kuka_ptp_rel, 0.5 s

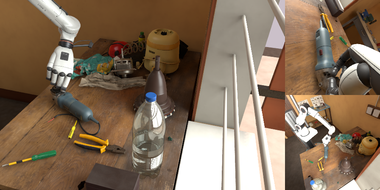R joints -22 39 101 -55 86 98, 510 74 826, -30 -1 -95, 2 -100 0, 0, tips 24 54 155, 26 80 156, 9 62 97, -14 57 88, -31 58 79. Torso joints 534. Base. Camera 711 -999 1511, 14 81 -56, 99 -15 3

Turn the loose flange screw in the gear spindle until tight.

PTP_REL {A1 -1.97, A2 -2.35, A3 4.49, A4 -4.05, A5 -6.12, A6 -1.99}
SET_middle({middle_x -0.9, middle_y -0.3, middle_z 5.9})
SET_ring({ring_x -0.5, ring_y -0.6, ring_z 3.4})
SET_little({little_x 0.5, little_y -1.1, little_z 2.4})
